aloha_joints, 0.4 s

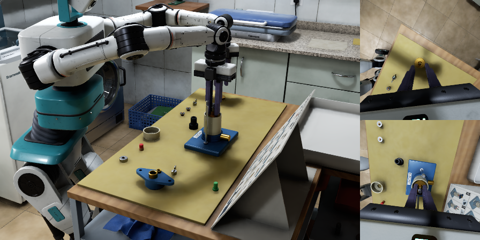R joints 111 7 -113 59 -61 85 -24, 561 -57 132, 0 0 -100, 94 -34 0, 17. L joints 99 46 -99 67 -83 90 -49, 566 362 80, 0 0 -100, 94 34 0, 35. Torso joints 320. Base. Camera 635 -1383 713, -13 90 -42, 99 14 1
[1.724, 0.796, -1.725, 1.165, -1.454, 1.573, -0.859, 0.27, 1.944, 0.122, -1.978, 1.032, -1.072, 1.478, -0.417, 0.13, 0.320, 0.000, 0.000, 0.000]

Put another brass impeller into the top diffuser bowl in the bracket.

[1.724, 0.796, -1.725, 1.165, -1.455, 1.573, -0.859, 0.27, 1.933, 0.125, -1.982, 1.043, -1.080, 1.461, -0.411, 0.21, 0.320, 0.000, 0.000, 0.000]
